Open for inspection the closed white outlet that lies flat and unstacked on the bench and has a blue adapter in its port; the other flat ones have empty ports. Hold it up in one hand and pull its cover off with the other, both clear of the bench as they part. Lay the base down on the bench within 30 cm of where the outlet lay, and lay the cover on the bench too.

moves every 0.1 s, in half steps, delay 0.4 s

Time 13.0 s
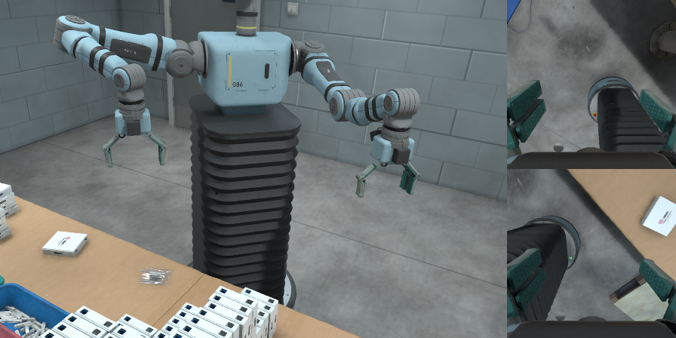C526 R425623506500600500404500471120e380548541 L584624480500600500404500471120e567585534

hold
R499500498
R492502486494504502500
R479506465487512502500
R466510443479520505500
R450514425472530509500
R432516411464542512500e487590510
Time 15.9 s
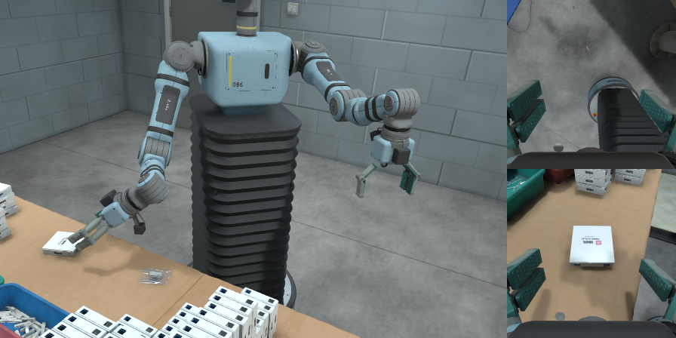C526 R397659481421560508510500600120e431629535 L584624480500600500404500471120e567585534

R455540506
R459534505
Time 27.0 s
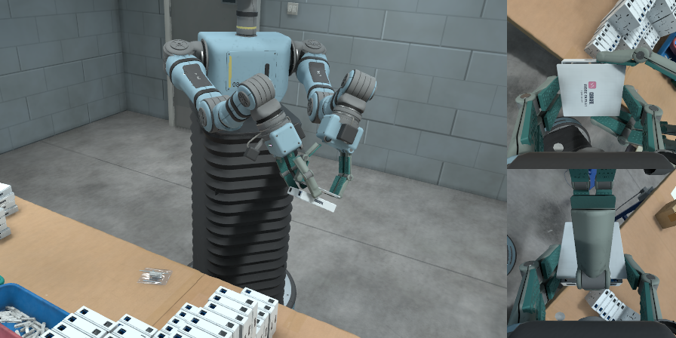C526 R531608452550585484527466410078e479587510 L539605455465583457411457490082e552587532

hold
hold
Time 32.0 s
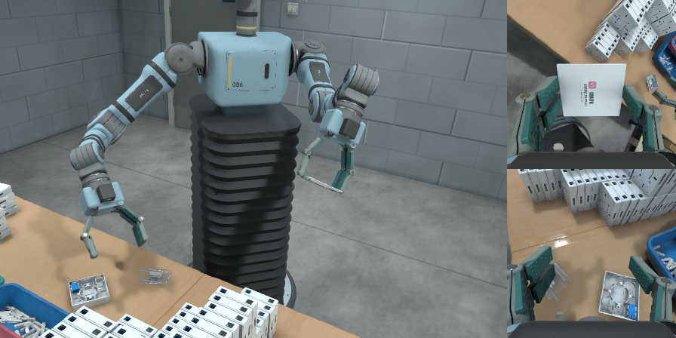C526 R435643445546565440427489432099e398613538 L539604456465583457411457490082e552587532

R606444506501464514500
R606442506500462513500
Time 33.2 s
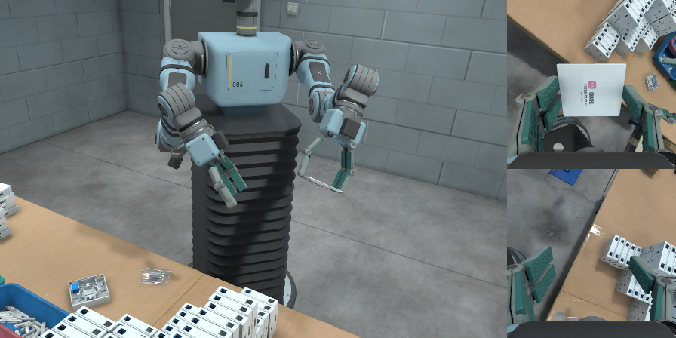C526 R498609449553582480500477403099e456599506 L539604456465583457411457490082e552587532

R590482518497492502500
R583494518497498500500
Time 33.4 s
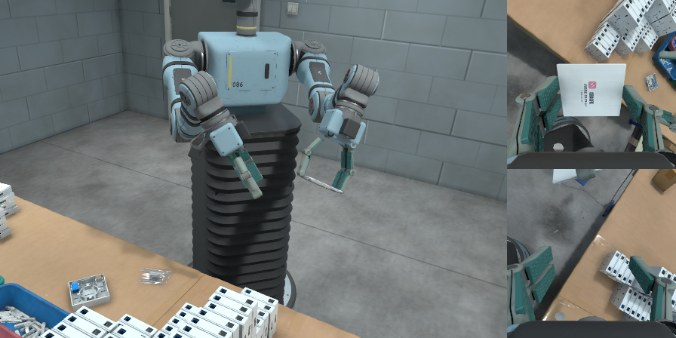C526 R508604450551585486513477403099e465590505 L539604456465583457411457490082e552587532

R573500518
R555504514
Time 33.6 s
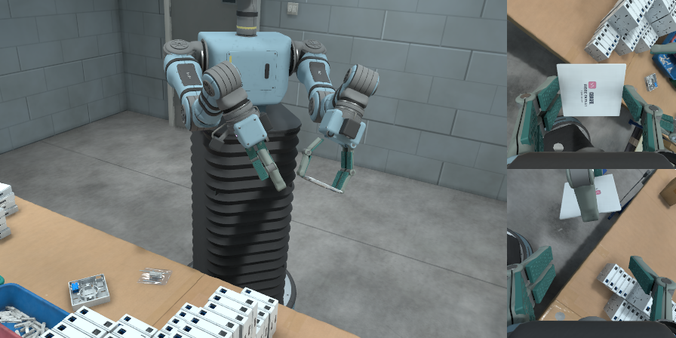C526 R518601451549587490521478405099e472582505 L539604456465583457411457490082e552587532

R536502508
R518502504
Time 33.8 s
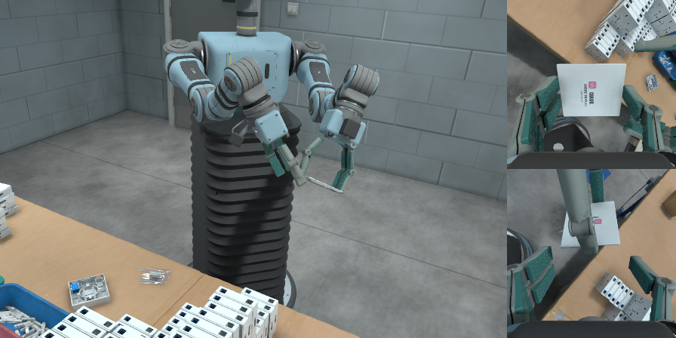C526 R527600453548587491523477405099e477579507 L539604456465583457411457490082e552587532

hold
hold
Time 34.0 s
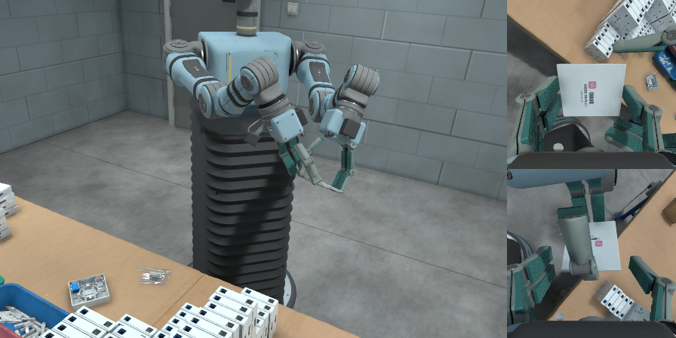C526 R534600456548587490523477405099e481577508 L539604456465583457411457490082e552587532

R499500498500500500470
hold
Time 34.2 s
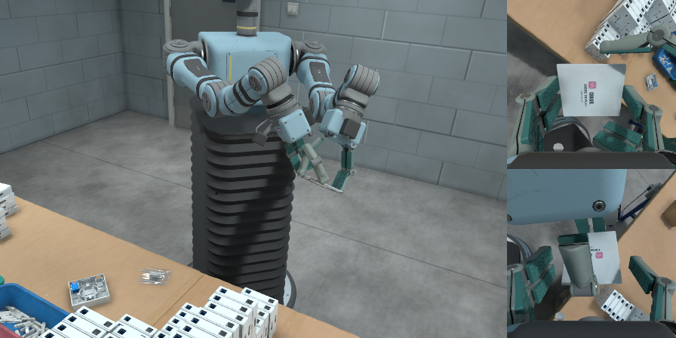C526 R536600456548587490522477405099e482577509 L539604456465583457411456490082e552587532

hold
hold
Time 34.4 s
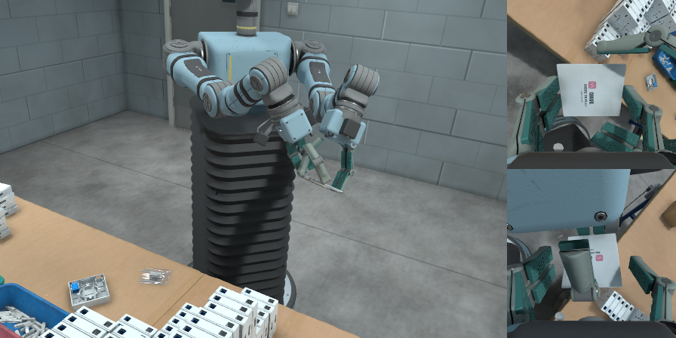C526 R536601456549587490522477405099e482577509 L539604456465583457411456490082e552587532

hold
hold
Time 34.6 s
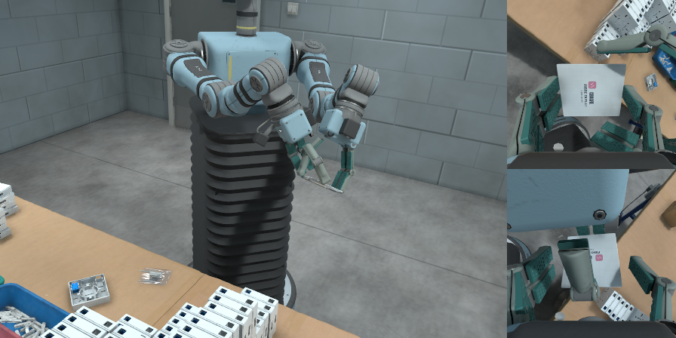C526 R536600456549587490522477405091e482577509 L539604456465583457411457490082e552587532

R500500500500502500491
hold
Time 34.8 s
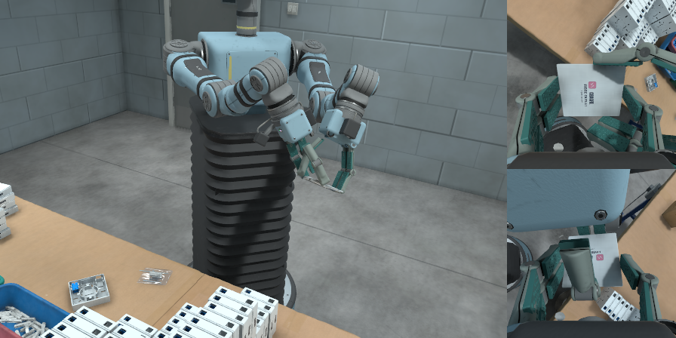C526 R536600456548587490522477405077e482577509 L539604456465583457411457490082e552587532

hold
hold
hold
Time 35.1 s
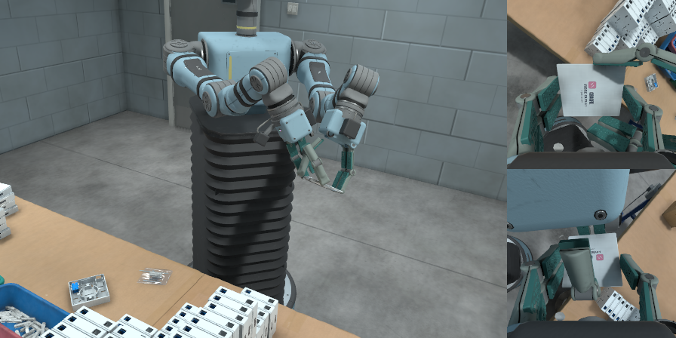C526 R536600456548587490522477405077e482577509 L539604456465583457411457490082e552587532

L498498501500500500522
hold
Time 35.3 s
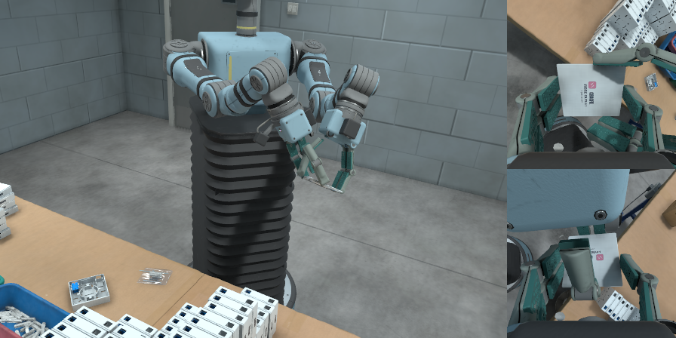C526 R536600456548587490522477405077e482577509 L539604456465583457411457490082e552587532

hold
R500500500
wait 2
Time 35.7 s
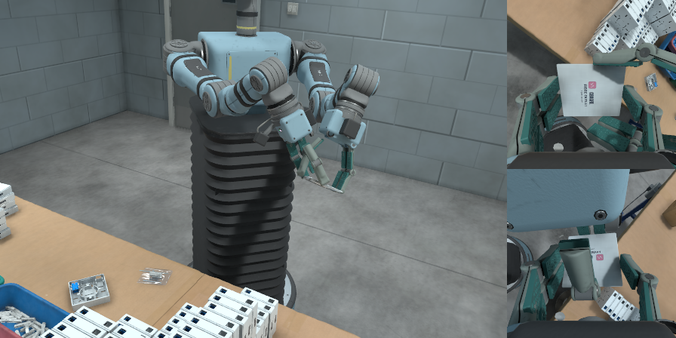C526 R536600456548587490522477405077e482577509 L539604456464583457410457490089e552586532

R493502498
R482506493
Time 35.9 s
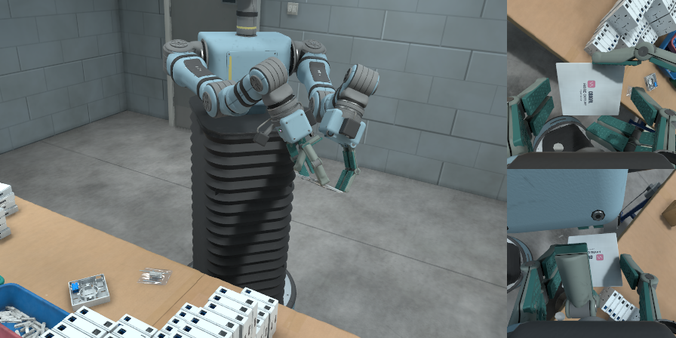C526 R536601456548587490522477405077e482577509 L539603456465583457410457490104e552586532

R464518485500500497500
R442534478502500496500
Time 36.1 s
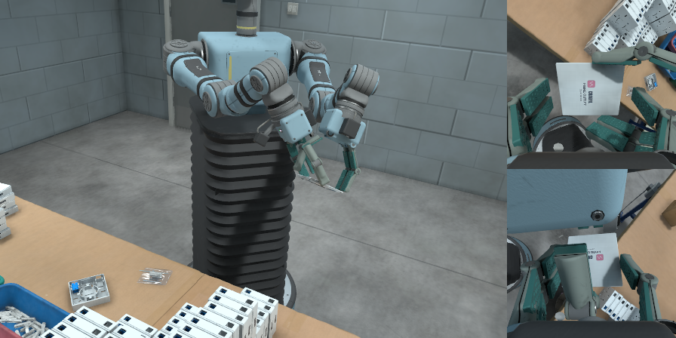C526 R536601456548587490522477405077e482577509 L539603456465583457411457490104e552586532

R429556478508504491500
R429576485514506485500
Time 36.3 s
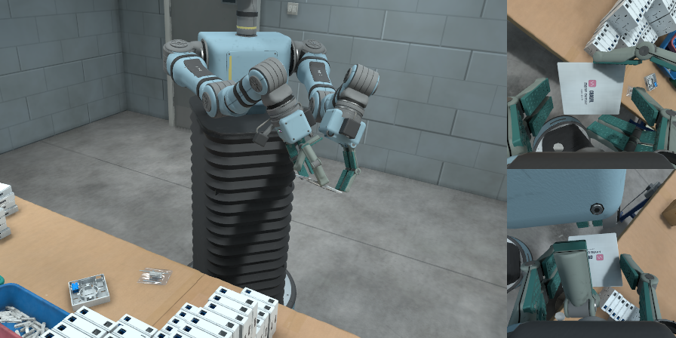C526 R534601455548587490522477405077e481578509 L539603456464583457411456490105e552586532

R431590491517508480500
R432594496517510480500
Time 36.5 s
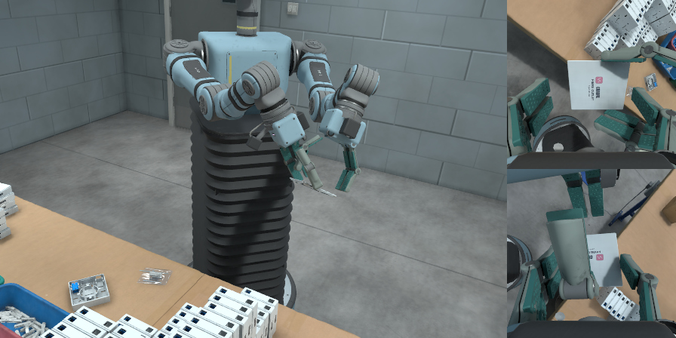C526 R529604453550586490521477405077e477582507 L539603456464583457411456490104e552586532

R426590497517512480500
R420584502517514480500
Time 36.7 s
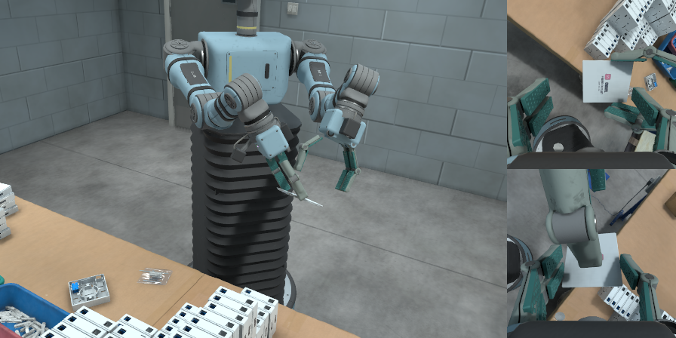C526 R521612451554584493518480404077e471588506 L539603456464583457411456490104e552587532

R410576507516516478500
R404568511515518479500
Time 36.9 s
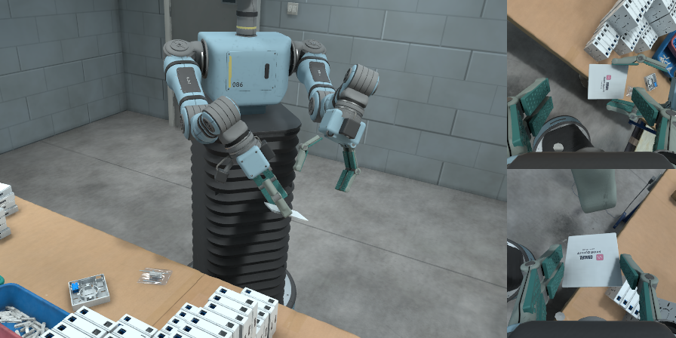C526 R513624450561579497512487402077e464596507 L539603456464583457411457490104e552587532

R399560515514518482500
R397552519513520483500
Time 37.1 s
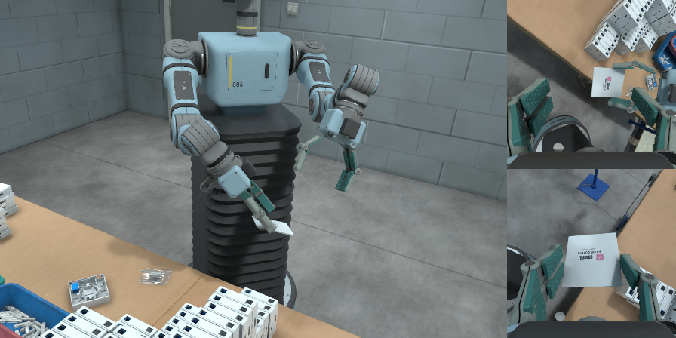C526 R505632450567574498506492401077e456602508 L539603456464583457411456490104e552587532

R395542523511520484500
R393532527509520486500 L501500502
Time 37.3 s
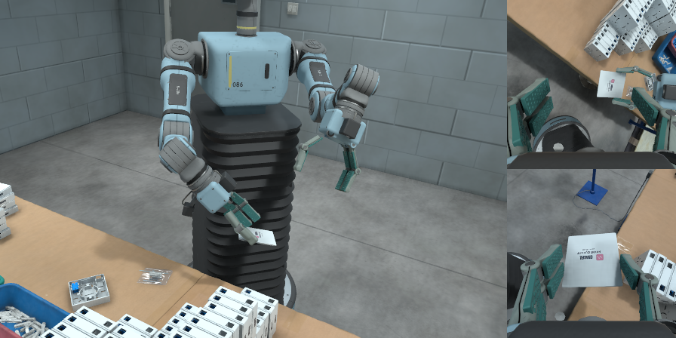C526 R497637451571571497501495400077e447609511 L539604456464583457411456490104e552587532

R387524529510522487500
R385518530509522488500
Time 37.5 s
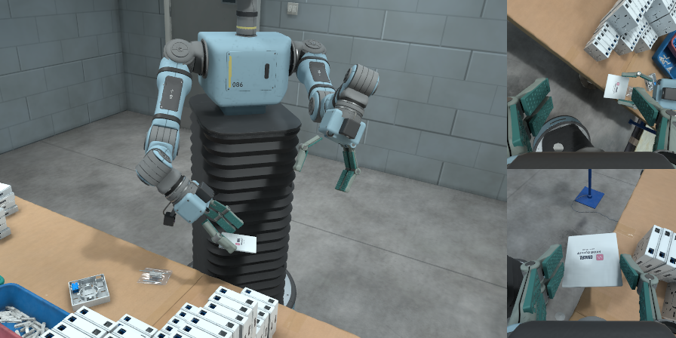C526 R486643453575566495493500400077e437613515 L539603456464583457411456490104e552586532

R388514530507522490500
R391512531505522494500
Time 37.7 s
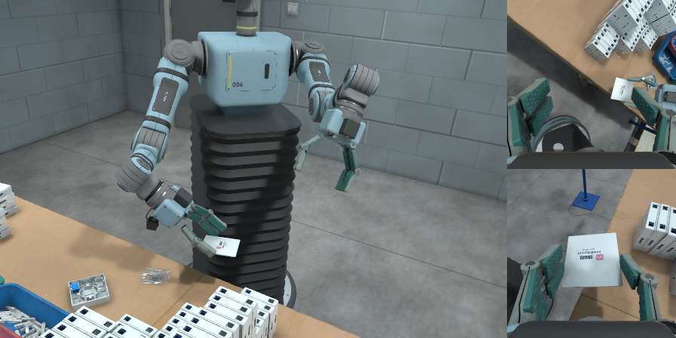C526 R473647456578562490484505401077e427616520 L539604456464583457411456490104e552587532

R389512532504522495500
R387512532505522496500
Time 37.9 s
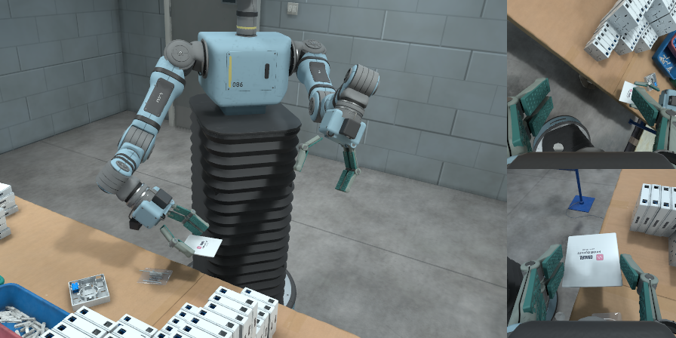C526 R463648459579560486478508403077e416617526 L539604456464583457411456490104e552587532

R387514532503522498500
R388514530503522500500
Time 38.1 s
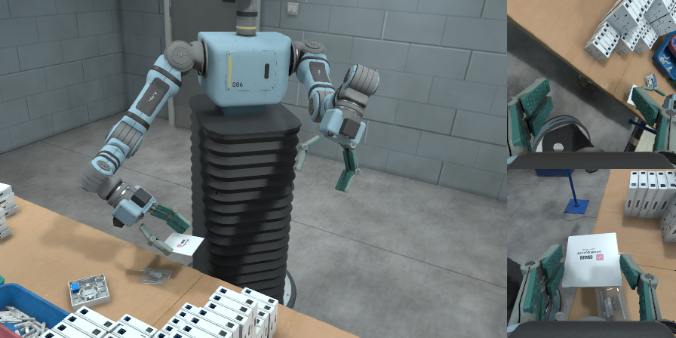C526 R452649462579558481470510405077e407616533 L539604456464583457411456490104e552587532

R385516530503524500500
R383516527504524502500
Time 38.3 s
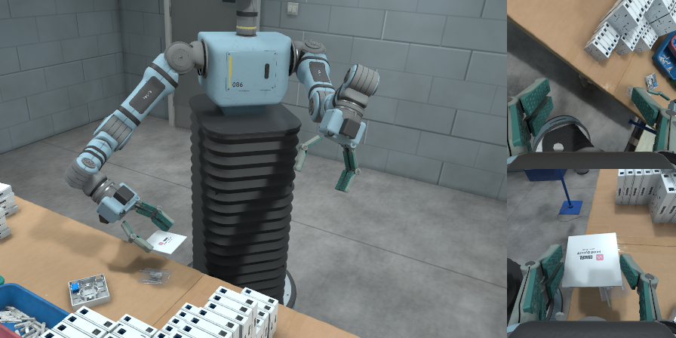C526 R440650465578557476463512408077e397612539 L539604456464583457411456490104e552587532

R391524524502522503500
R401540521502520506500
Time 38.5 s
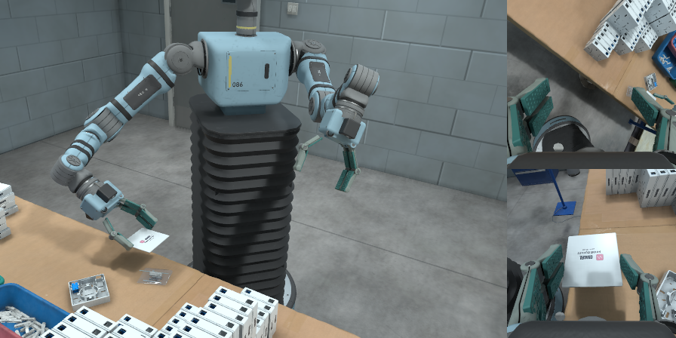C526 R429652468576557470456513411077e390608544 L539604456464583457411456490104e552587532

R428558514501516504500
R462572506
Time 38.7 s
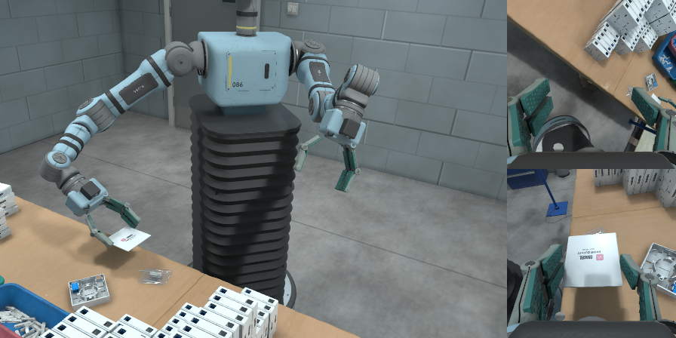C526 R417653471574557464448514416077e385603548 L539604456464583457411456490104e552587532

R490570500
R503550498
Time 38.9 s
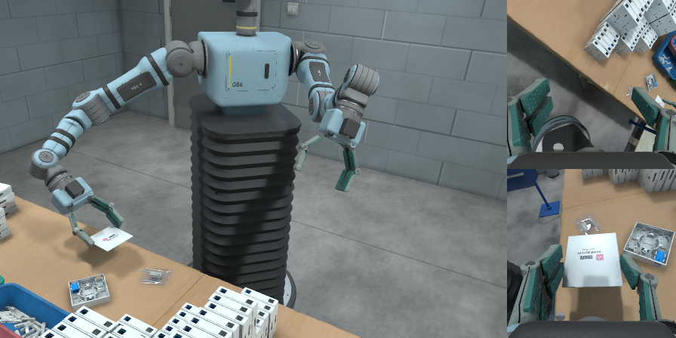C526 R406656473570558459442514420077e384601550 L539603456464583457411456490104e552587532

R503528498
R501512502
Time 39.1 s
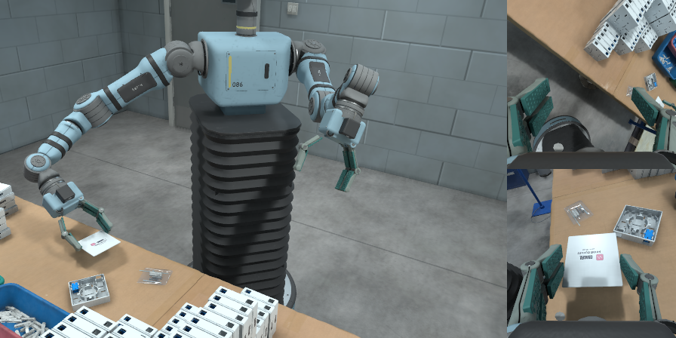C526 R401663474569558457440514421077e387605548 L539603456465583457411457490104e552587532

R501506502501500502523
hold
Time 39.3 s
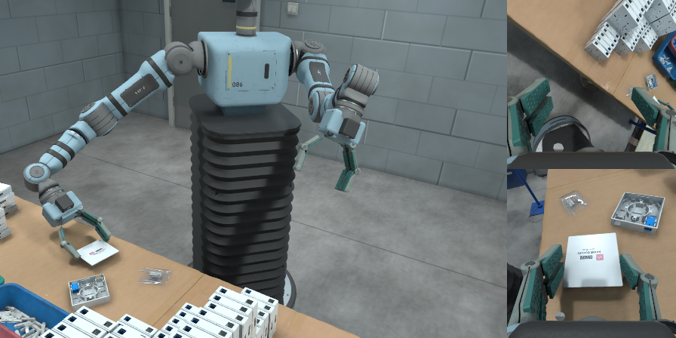C526 R402669474569558457439513422077e391608545 L539604456465583457410457490104e552587532

hold
hold
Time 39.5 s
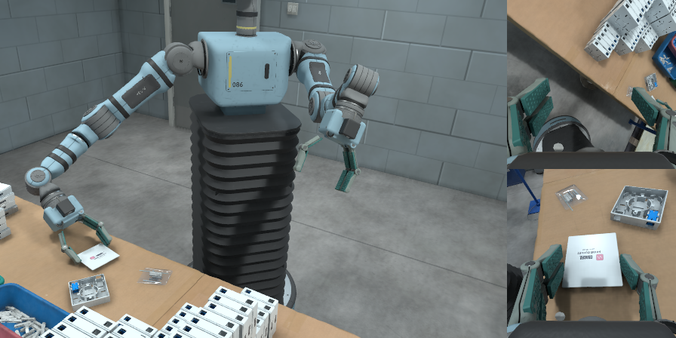C526 R402670474568559457439513422077e392609544 L539604456465583457411457490105e552587532

hold
hold
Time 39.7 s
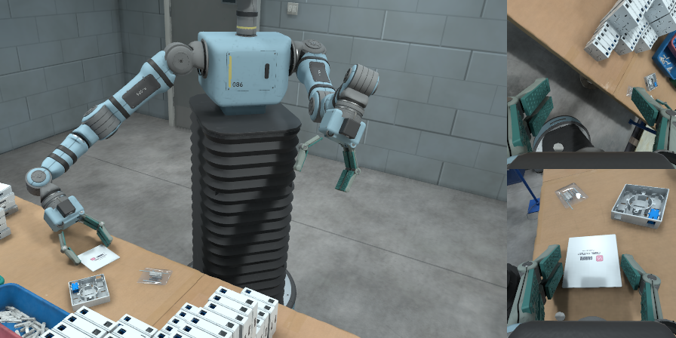C526 R402670474568560457439513422095e392609544 L539603456465583457411457490104e552587532

R497490502500500500510
R494476505
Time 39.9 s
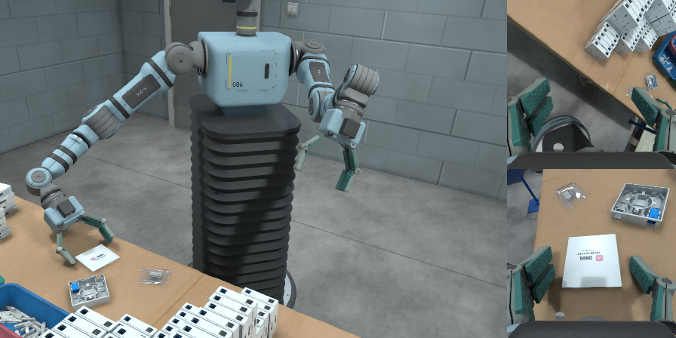C526 R402670474568560457439513422100e392609544 L539604456465583457411457490104e552587532

R486456511
R479438515
R476428518
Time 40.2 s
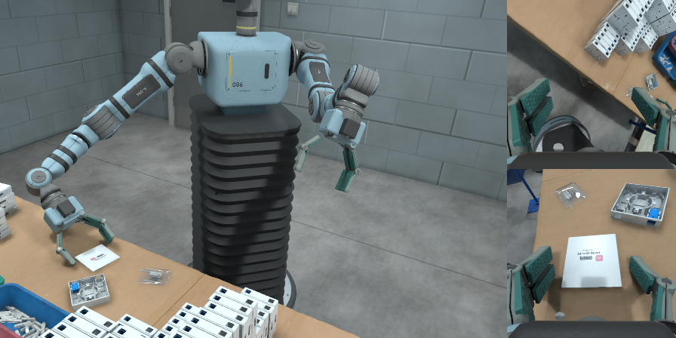C526 R402670474568560457439513422100e391609544 L539604456465583457411457490104e552587532

R477430517
R484444512
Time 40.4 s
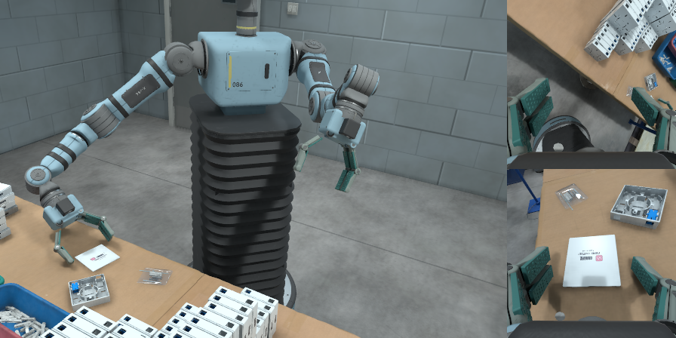C526 R401667474568560457439513422110e388606547 L539604456464583457411457490104e552587532

R492464509
hold
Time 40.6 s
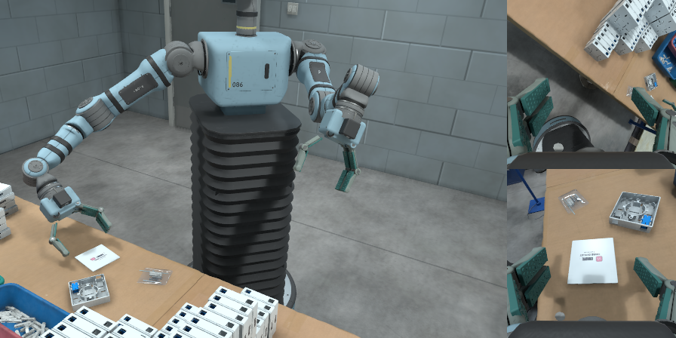C526 R398661476567560457439513422110e382599551 L539604456464583457411456490104e552587532

hold
R500498500
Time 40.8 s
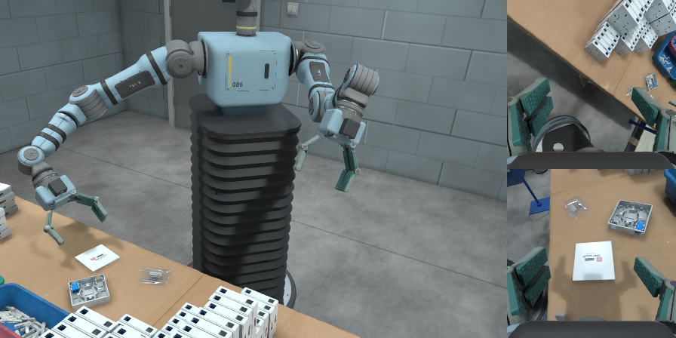C526 R396654477567560457438513422110e379592552 L539603456464583457411456490104e552587532

hold
hold
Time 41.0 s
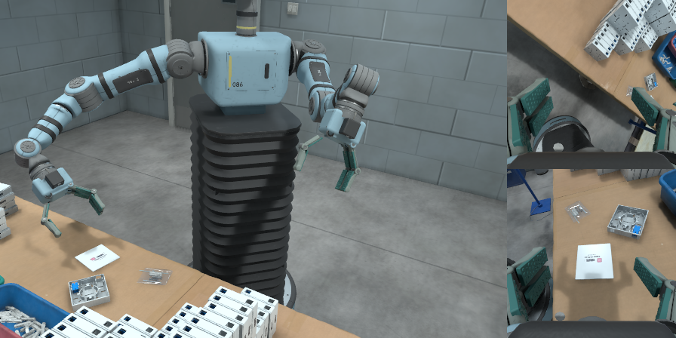C526 R395651478567560457439513422110e378590552 L539604456464583457411457490104e552587532

hold
hold
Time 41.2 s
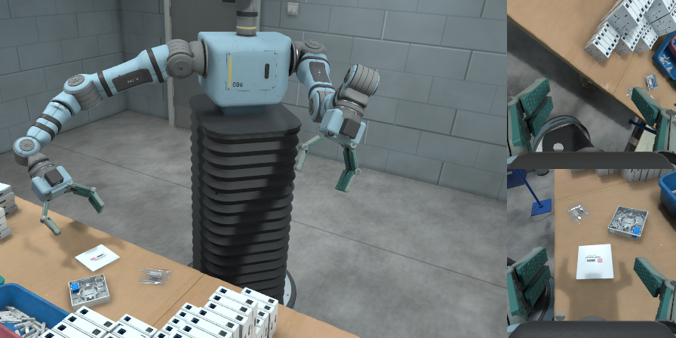C526 R395651478568560457439513422110e378590552 L539604456465583457411457490104e552587532

hold
hold
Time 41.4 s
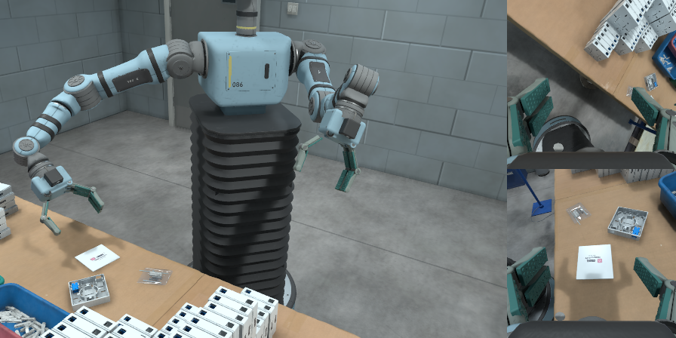C526 R395651478568560457439513422110e378590552 L539604456465583457410457490104e552587532

hold
hold
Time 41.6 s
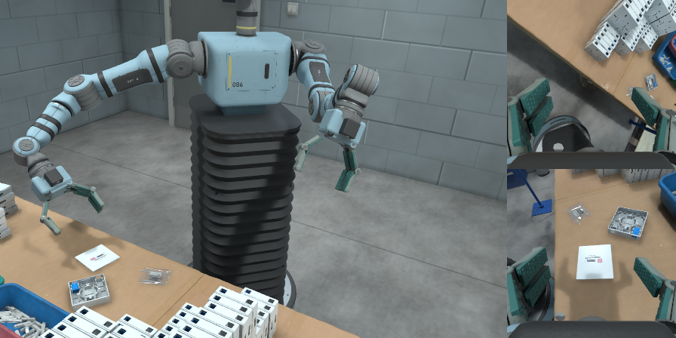C526 R395651478568560457439513422110e378590552 L539604456465583457411457490104e552587532

hold
hold
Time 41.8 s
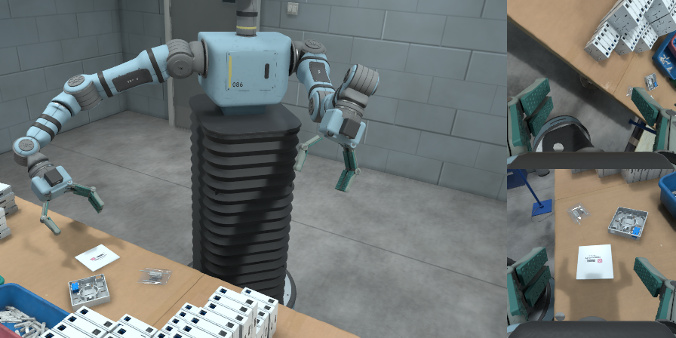C526 R395651478568560457439513422110e378590552 L539604456465583457411457490104e552587532

hold
hold
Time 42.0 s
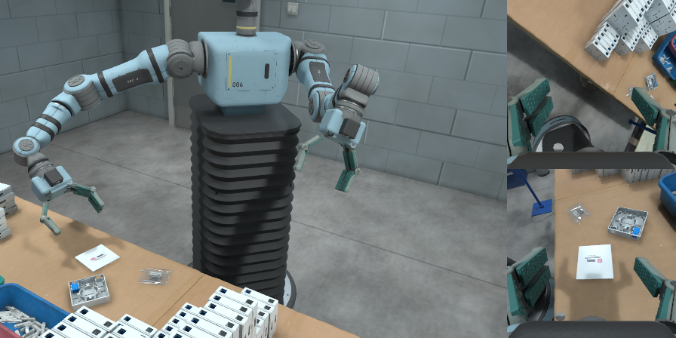C526 R395651478568560457439513422110e378590552 L539604456465583457411457490104e552587532

done
